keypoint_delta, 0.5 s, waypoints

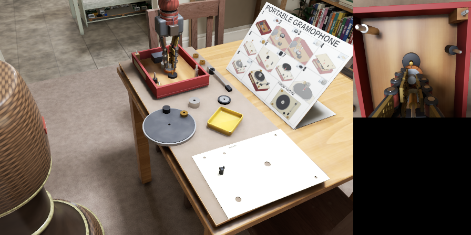R -27 565 983, -1 100 0, -91 0 -41, 14. Base. Camera 658, 0 65 76, 100 0 0

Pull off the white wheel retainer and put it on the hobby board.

R502472499487499494511500505 B500500500
